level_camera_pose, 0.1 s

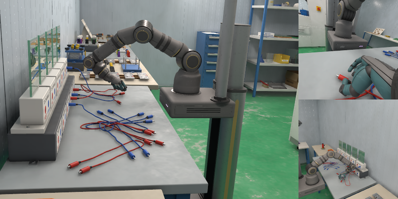R -123 417 1692, 34 84 43, 78 -1 -62, 13, tips 14 22 90, 14 57 92, 5 37 62. Base. Camera 439, 1 26 97, 100 -5 0
R469604673534584543578499438013t500500500i500500500m500500500 B500500500

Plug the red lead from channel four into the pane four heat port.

R469610673534584543579500438013i500501500m500500499
